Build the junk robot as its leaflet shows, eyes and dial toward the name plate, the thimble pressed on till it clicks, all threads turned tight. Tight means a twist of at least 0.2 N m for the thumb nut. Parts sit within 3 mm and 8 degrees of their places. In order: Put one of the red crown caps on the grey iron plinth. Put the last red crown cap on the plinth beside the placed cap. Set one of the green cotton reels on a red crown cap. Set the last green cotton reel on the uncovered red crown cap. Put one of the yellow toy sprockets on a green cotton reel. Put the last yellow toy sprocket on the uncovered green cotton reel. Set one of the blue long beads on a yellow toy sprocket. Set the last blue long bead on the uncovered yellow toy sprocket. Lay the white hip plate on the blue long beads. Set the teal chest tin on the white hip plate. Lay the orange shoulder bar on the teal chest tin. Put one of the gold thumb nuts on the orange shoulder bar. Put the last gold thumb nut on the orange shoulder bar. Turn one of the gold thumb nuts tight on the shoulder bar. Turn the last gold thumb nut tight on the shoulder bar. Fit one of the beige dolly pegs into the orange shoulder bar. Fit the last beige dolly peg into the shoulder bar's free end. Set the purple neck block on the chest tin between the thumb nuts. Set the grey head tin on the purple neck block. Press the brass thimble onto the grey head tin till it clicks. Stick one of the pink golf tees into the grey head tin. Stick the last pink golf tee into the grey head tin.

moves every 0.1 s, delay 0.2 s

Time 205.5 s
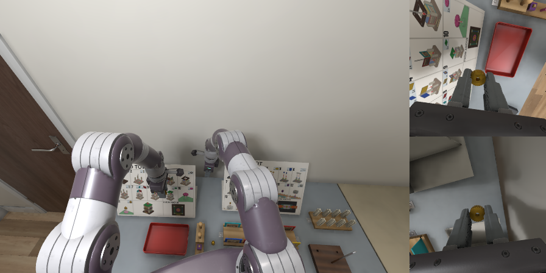C544 R506702390490599502508499600024e523595341 L457678346501600500496500400024e454566303 E483543

R516507446499483500500
R516516447499484500500
R515520451499484500500
R512517460499487500500
R509512471499491499500
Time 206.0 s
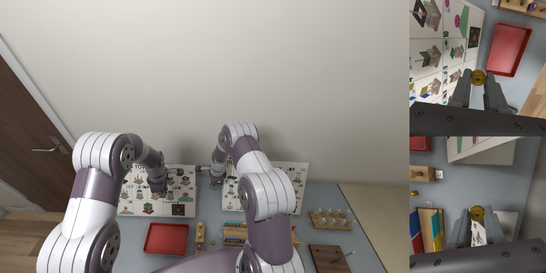C544 R514700364490599499478499597024e527582333 L457678346501600500496500400024e454566304 E483543

R505506484
R501501494500499500500
hold
hold
hold
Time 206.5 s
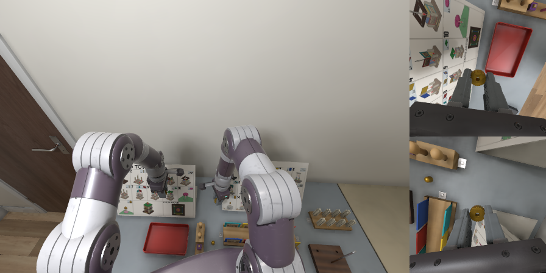C544 R518706352491600496464500593024e528584331 L457678346501600500496500400024e454566303 E483543

hold
R499500499
hold
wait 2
R500499499 B500502500
B499508500
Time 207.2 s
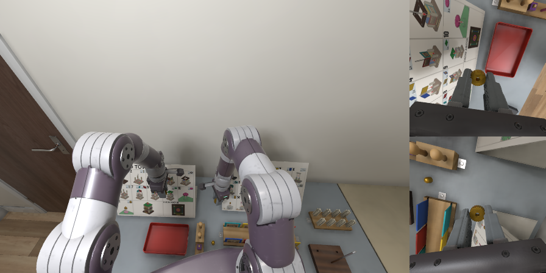C544 R518706352491599496464500593024e528584330 L457678346501600500496500400024e454566303 E483543

B498518500
L497499497500500500500 B497527500
B496536501
B496544501
B495551501
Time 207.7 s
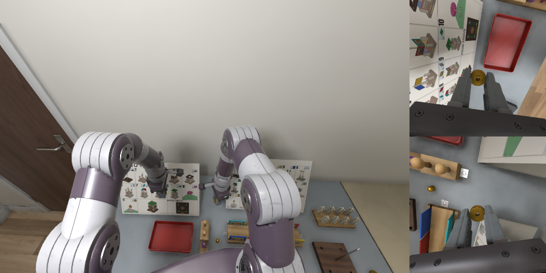C544 R517706351490599496464500593024e528584331 L456678345500600500496500400024e454566303 E483543

B494556500
B494561500
B494565501
B493567501
B493569501
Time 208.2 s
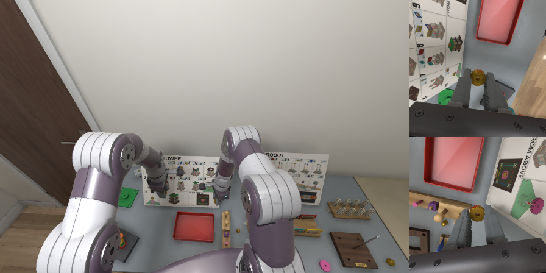C544 R518706352491599496464500593024e530584332 L457678346500600500496500400024e457566305 E483543

B493569501
B493567501
B493565501
B494561501
B494557501
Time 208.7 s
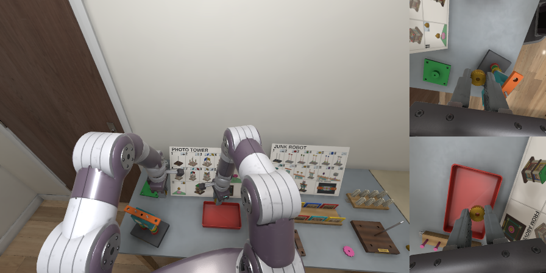C544 R518706352491600496464500593024e532584332 L458678346500600500496500400024e458566305 E483543

B495550500
B495543500
L502499500 B496535501
B497527501
B499518500
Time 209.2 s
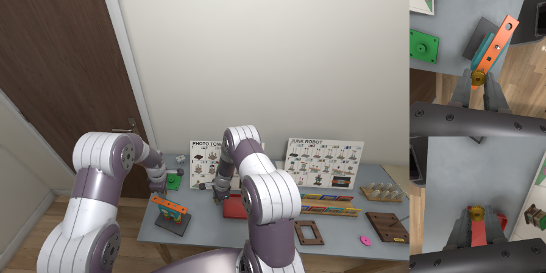C544 R519706352491600496464500593024e531584332 L458678346501600500496500400024e458566305 E483543

B499509500
hold
hold
hold
hold
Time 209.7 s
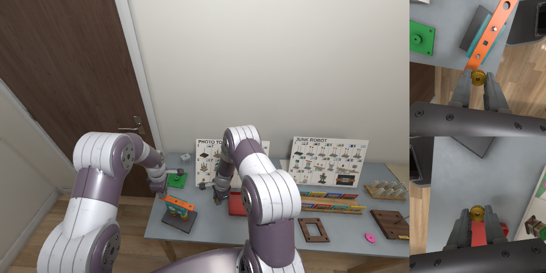C544 R518706352491600496464500593024e529584331 L458678346500600500496500400024e455566304 E483543

hold
hold
hold
hold
L509508479
